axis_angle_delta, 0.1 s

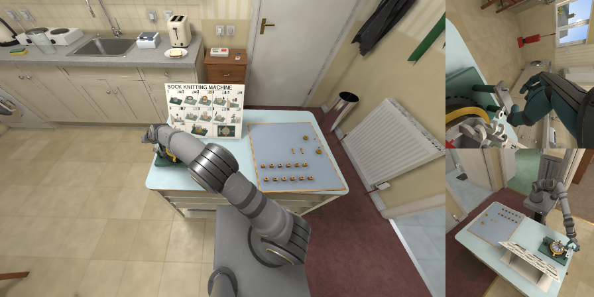R 455 499 130, 51 0 -86, 1 100 1, 16, tips 13 19 91, 14 59 92, 6 37 62. Base. Camera 12 162 698, 58 1 -81, 2 -100 0

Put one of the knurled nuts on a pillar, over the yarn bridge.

position: 0.1 0.0 1.9; rotation: -0.42 0.13 -0.90 0.1; gripper: 1.6; thumb: 0.0 0.0 0.0; index: 0.0 -0.1 0.0; middle: 0.0 0.0 0.0
base: 0.0 0.0 0.0
